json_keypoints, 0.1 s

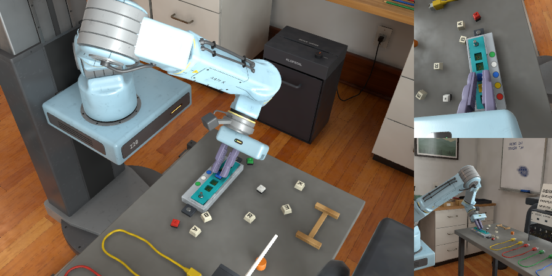R 484 -89 860, 0 -71 -71, -100 0 0, 11. Camera 820 -597 1529, -42 59 -69, 81 58 0
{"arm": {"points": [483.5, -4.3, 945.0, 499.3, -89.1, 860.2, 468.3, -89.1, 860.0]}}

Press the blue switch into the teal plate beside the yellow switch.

{"arm": {"points": [484.0, -5.3, 935.8, 496.9, -89.3, 850.1, 470.8, -89.3, 850.2]}}
